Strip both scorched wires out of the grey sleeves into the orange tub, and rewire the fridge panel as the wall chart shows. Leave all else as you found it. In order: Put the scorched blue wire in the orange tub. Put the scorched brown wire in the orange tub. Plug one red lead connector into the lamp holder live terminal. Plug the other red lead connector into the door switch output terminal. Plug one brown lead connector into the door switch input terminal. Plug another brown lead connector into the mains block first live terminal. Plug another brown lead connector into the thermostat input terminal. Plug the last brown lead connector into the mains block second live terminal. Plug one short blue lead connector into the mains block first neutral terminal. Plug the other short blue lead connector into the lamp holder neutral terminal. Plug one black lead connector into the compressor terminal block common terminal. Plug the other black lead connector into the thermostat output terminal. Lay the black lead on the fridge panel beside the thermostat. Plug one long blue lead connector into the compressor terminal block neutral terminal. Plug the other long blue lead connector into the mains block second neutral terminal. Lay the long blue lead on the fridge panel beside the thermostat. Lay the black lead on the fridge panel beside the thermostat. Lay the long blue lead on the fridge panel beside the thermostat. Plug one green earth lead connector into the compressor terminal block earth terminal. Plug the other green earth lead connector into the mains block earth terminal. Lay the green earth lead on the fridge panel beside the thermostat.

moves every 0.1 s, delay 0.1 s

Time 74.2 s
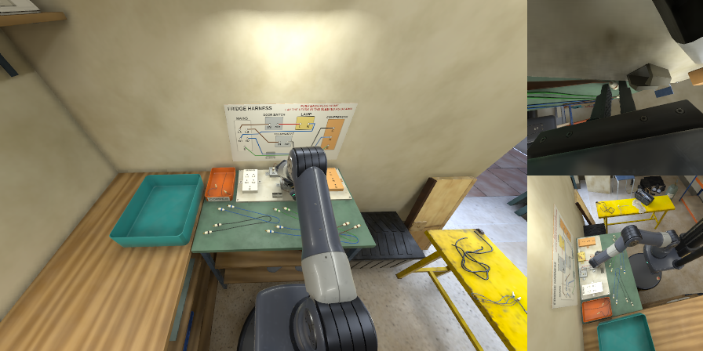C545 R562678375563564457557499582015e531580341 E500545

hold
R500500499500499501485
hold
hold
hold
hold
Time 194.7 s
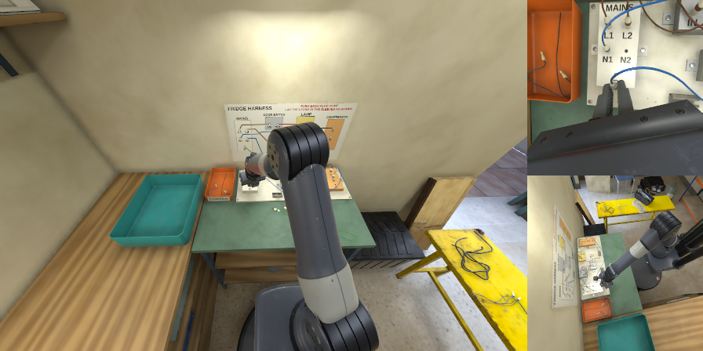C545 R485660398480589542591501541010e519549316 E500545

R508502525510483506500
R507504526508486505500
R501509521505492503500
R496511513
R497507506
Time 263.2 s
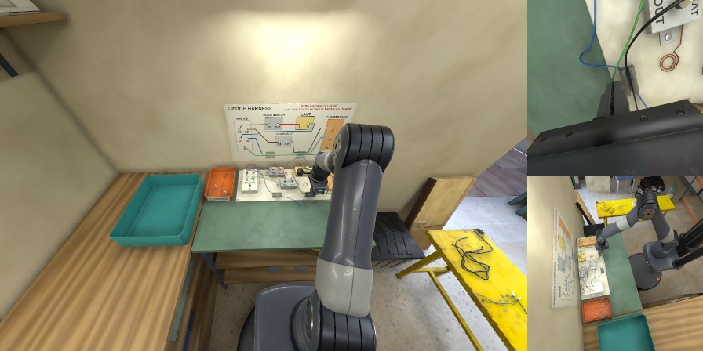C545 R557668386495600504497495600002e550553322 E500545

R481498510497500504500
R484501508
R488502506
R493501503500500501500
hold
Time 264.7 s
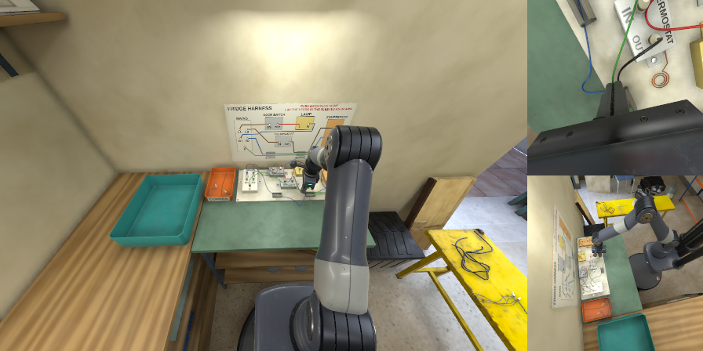C545 R550668390489599502513499599002e548555325 E500545

R500500499500500501500
R500503500500500503500
R500506501501500505500
R500507500501499506500
R501507500501499506500
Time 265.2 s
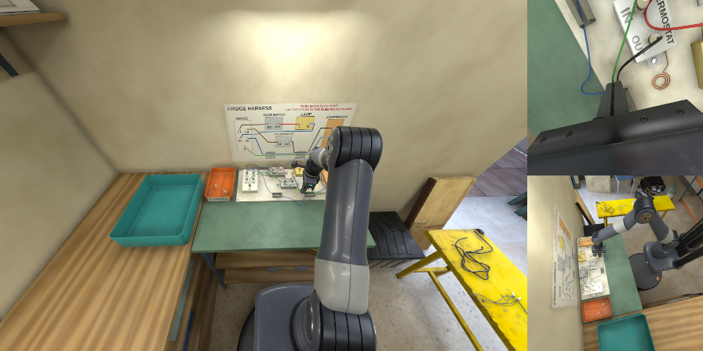C545 R549670390484599503513499599002e550557326 E500545

R501507500501499505500
R500508499500499504500
R499508499500499503500
R500507500501499502500
R500504500
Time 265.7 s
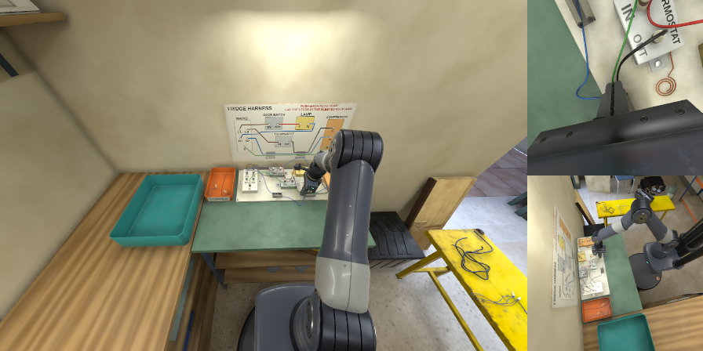C545 R549674391476597503511499599002e552560328 E500545

hold
hold
R500500499500500506500
R500500500501499511500
R500500502501498511500
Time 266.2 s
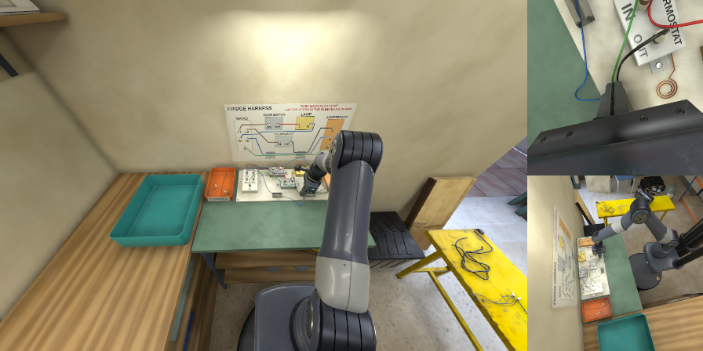C545 R549675391470595504510499599002e555562329 E500545

R500500503501498508500
R500501505500497505500
R500501506500497502500
R500501504500498500500
hold
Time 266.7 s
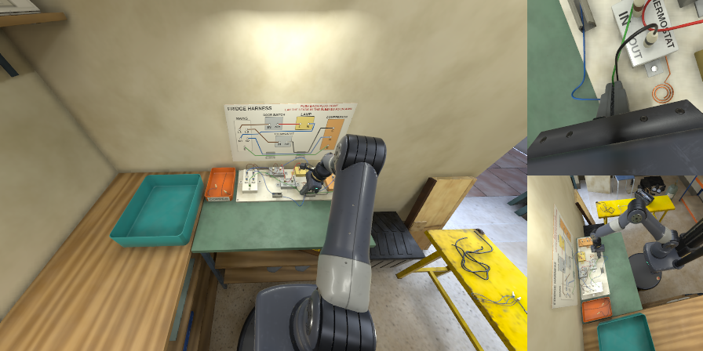C545 R549675393461592503506499600002e557565331 E500545

hold
R498501501500502498500
R496501502500503497516
R496501501500502497500
hold
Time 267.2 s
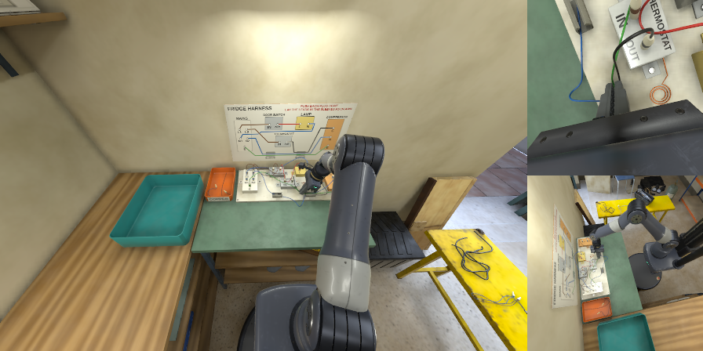C545 R548675394463593503508500600011e556564331 E500545

hold
R500497500500501500500
R501482499500505500500
R502468498500511499500
R502471497500518498500
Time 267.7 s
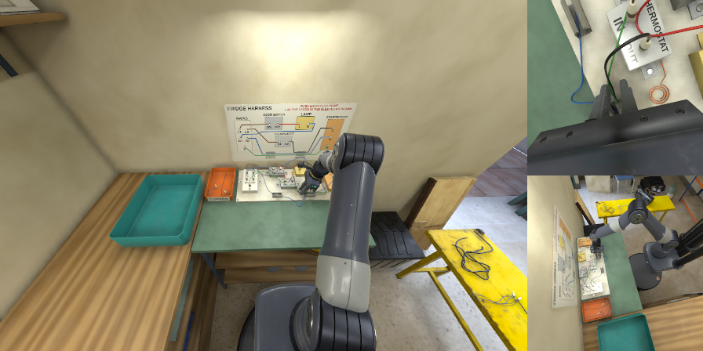C545 R548670394464593505514500599018e555559327 E500545

R500483498499524497500
R499490499499526497500
R499490499499527497500
R500490498498527497500
R499490498498527498500
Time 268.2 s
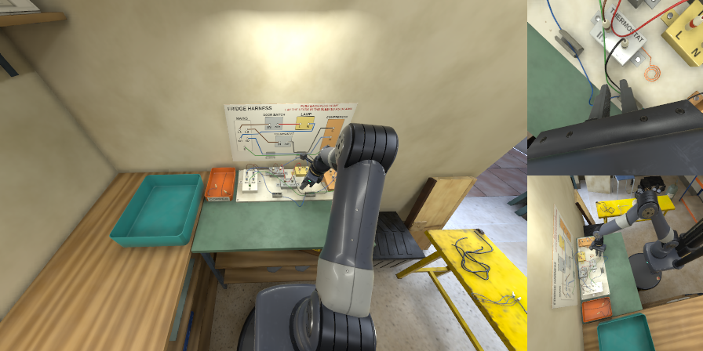C545 R549661393475595518557500582018e551550319 E500545

R498490499498527498500
R498491498497527498500
R498491498497526498500
R497491498497527498500
R496491499497527499500
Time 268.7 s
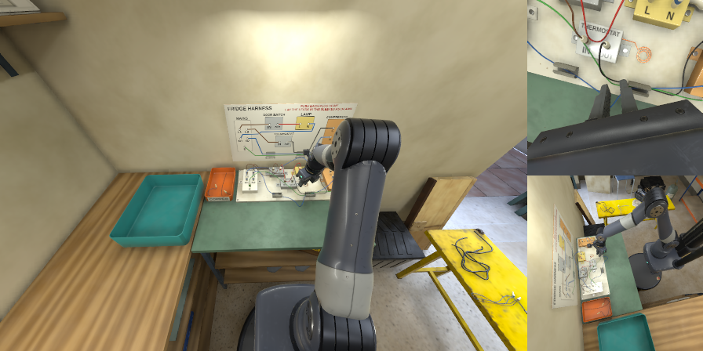C545 R547657393489597522590500543018e545546315 E500545

R496492499497527499500
R495493500497527500500
R493494500497527500500
R493495500497527500500
R492496499497527500500
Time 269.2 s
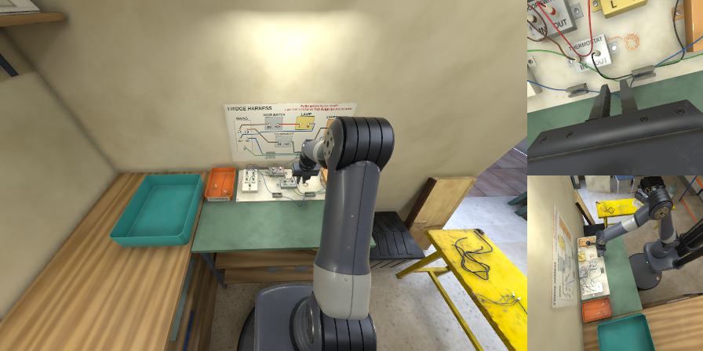C545 R544653393501598519600501493018e541545314 E500545

R492496500497527501500
R492497500497527502500
R492498500497527502500
R492498500497527502500
R492498501498526502500
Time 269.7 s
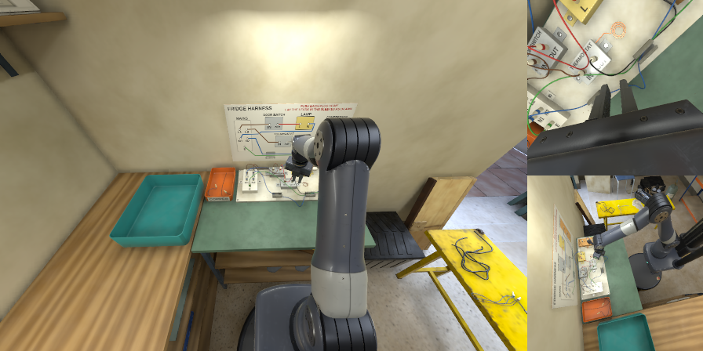C545 R540652393506599512586501449018e538546316 E500545

R491498501498526502500
R491498500498527503500
R492498500498527503500
R492498500498526503500
R491497500499527503500
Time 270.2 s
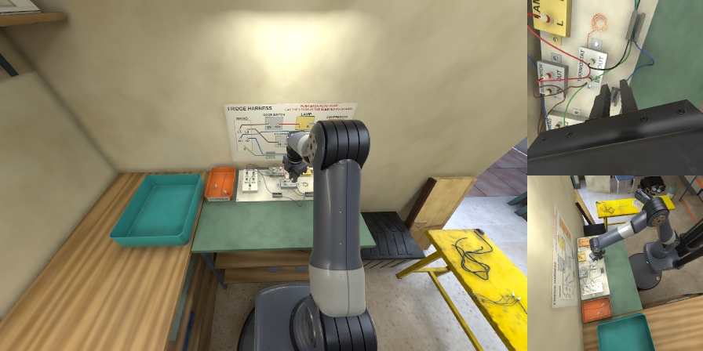C545 R535651394505600503545501411018e536549320 E500545

R491497500499527503500
R491498501499525503500
R489502500500520503500
R489504501500513502500
R493503500500506501500
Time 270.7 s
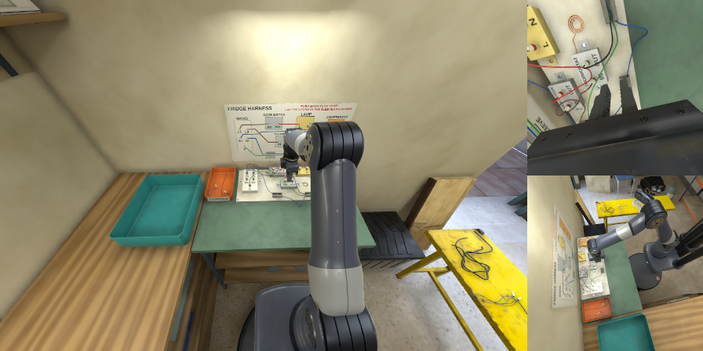C545 R529651395500600501502501400018e534551321 E500545

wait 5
R501499499
hold
R501499499
hold
hold
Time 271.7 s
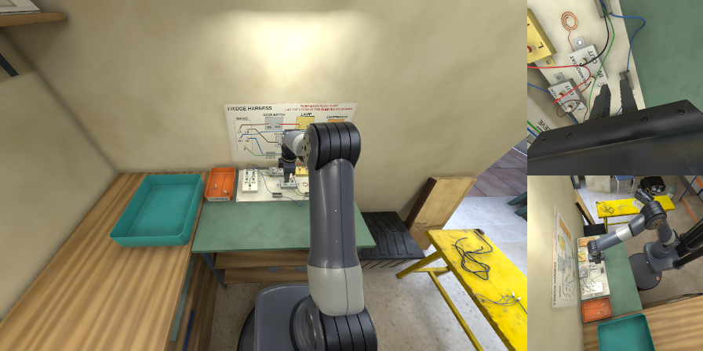C545 R528652395499600501499501400018e534551321 E500545

R493500512500494500500
R486501522500487500500
R489502517500480500500
R495500508501475500500
R498499503501473500500
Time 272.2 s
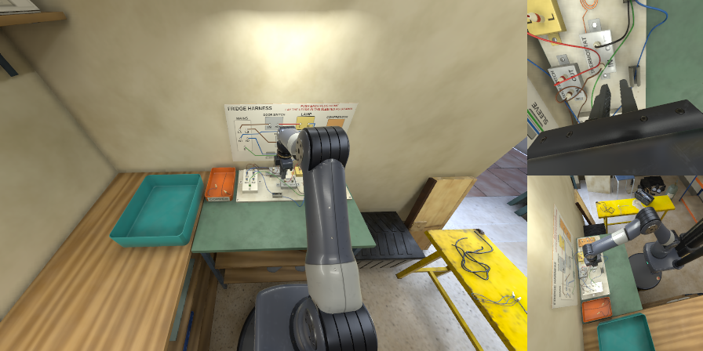C545 R523652402499600501528501404018e532556326 E500545

R498499502500473500500
R498500503500473500500
R498500503500473500500
R498500503500473500500
R498499503500473500500
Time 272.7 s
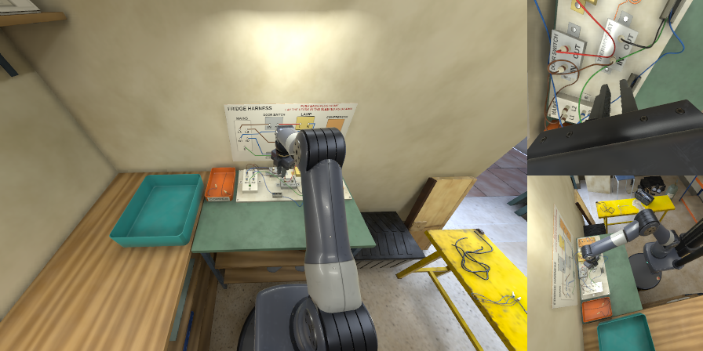C545 R522653404500600501572501431018e531558328 E500545

R498499503500473500500
R499499502500473500500
R498499503501473500500
R498499503501473500496
R498500503500472500500
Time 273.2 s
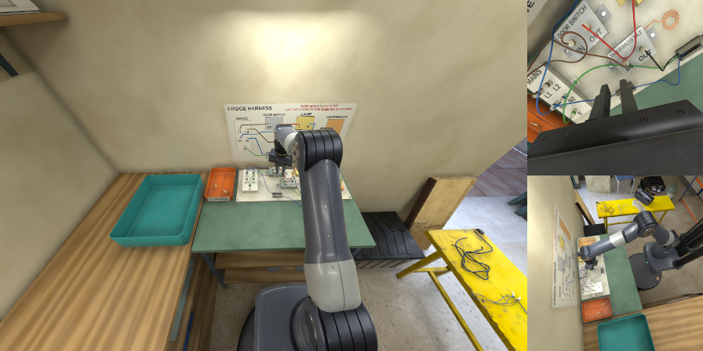C545 R521652406500600501597501476014e530560329 E500545

R498500503500473500500
R498500503500473500500
R498499502500473500500
R498499502500473500500
R498499503500472500500
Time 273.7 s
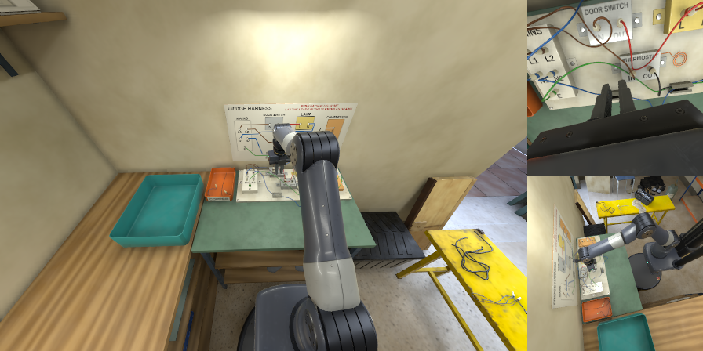C545 R519653408499600501596500528014e530562330 E500545

R499500503500473500500
R499500503500473500500
R498499503500473500500
R498499503500473500500
R498500503500472500500
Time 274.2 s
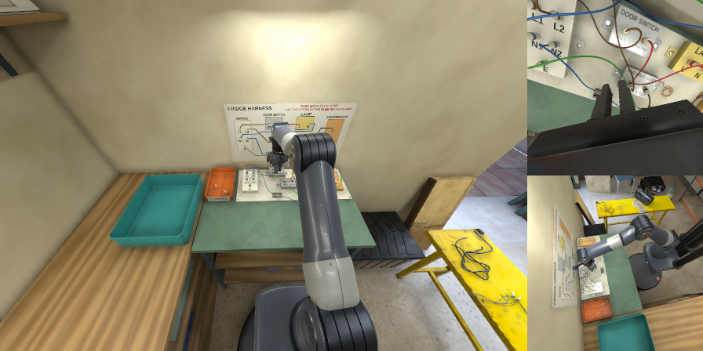C545 R518653410499600500569500572014e529564332 E500545

R498501504501474500500
R497504505501481500500
R496506507500489500500
R497504505500495500500
hold
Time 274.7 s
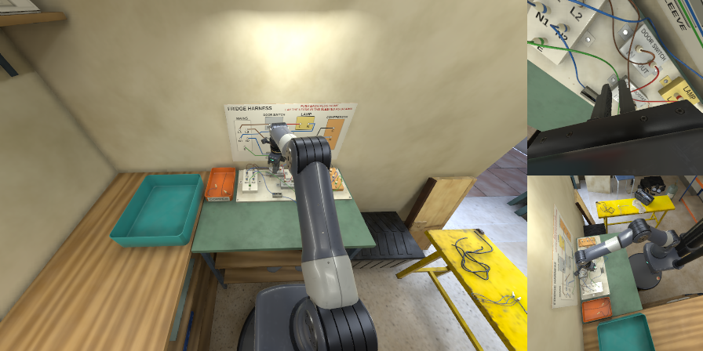C545 R516655413499600501543500590014e528568334 E500545

hold
R501509501500503500497
R501520503500504500500
R501522503500503500500
R501517501500503500500
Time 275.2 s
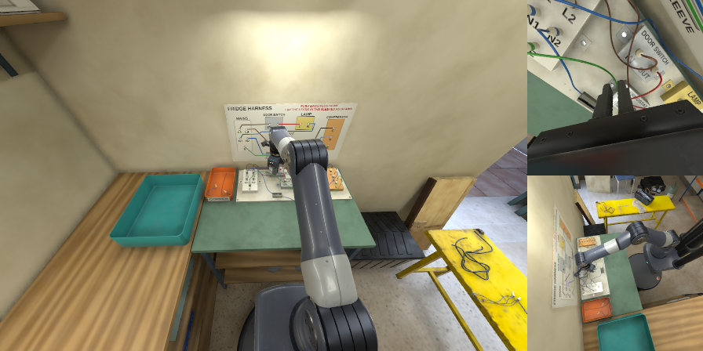C545 R516662415500600500547500588011e528572336 E500545

R501514500
R500511500
R500506499
hold
hold
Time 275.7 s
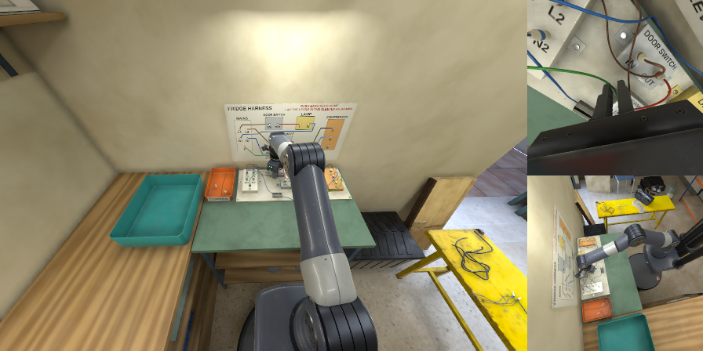C545 R516667415500600500548500588011e528575338 E500545

R501499500501500500497
hold
hold
R500499499500500500497
hold
hold
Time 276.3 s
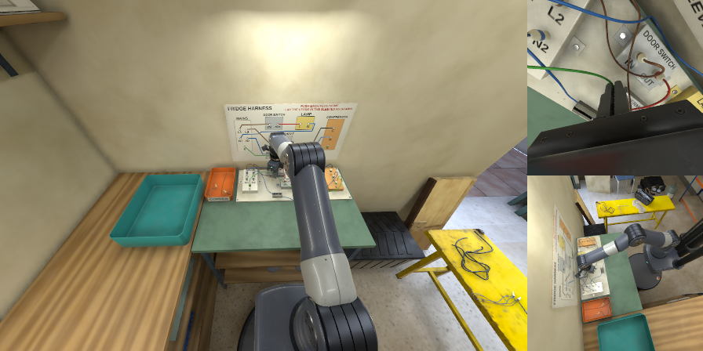C545 R516667415500600501548499588002e528574338 E500545

hold
hold
R499495494500497500500
R497492488500493500500
R494493481500489500500
R492497476500486500500
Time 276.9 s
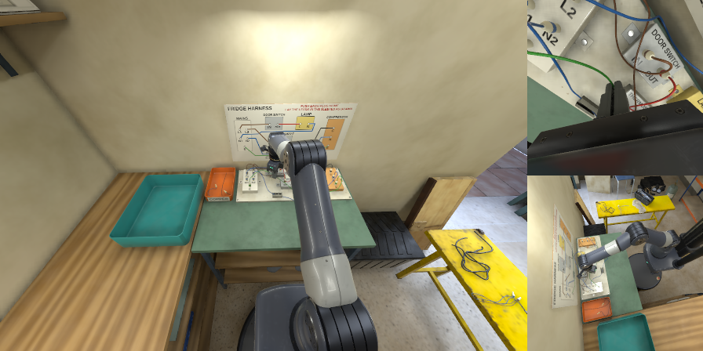C545 R515665410500600501539499592002e527569335 E500545

R492498474500485500500
R492499473500485500500
R492501475500485500500
R492502478500487500500
R493503481499489500500
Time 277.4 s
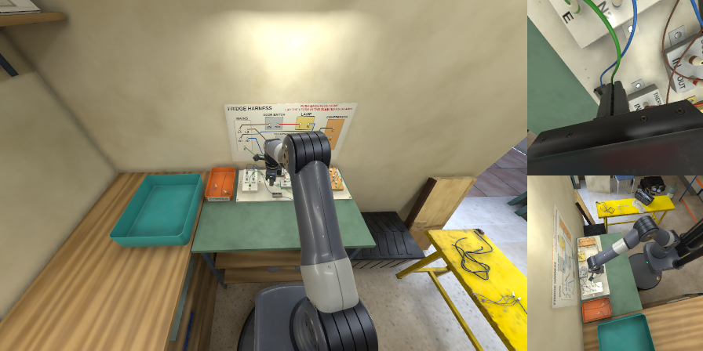C545 R510666397500600501513499599002e524560328 E500545

R493504482499491500500
R493504484500492501500
R494503485500492501500
R497502491500495500500
hold
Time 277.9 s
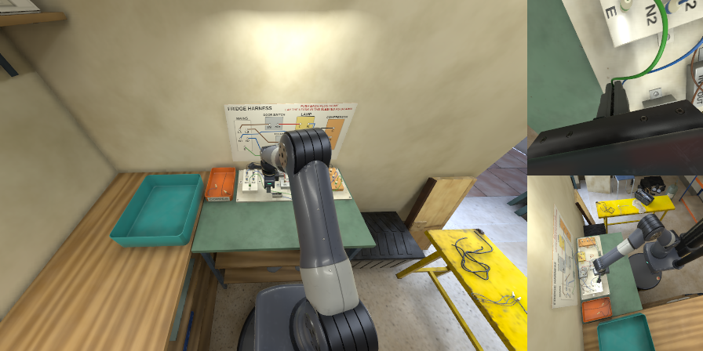C545 R506668390499600501498499600002e523557325 E500545

hold
hold
R501504499500500503500
R501510498500500505500
R501512498500501506500
R501510499500501507500
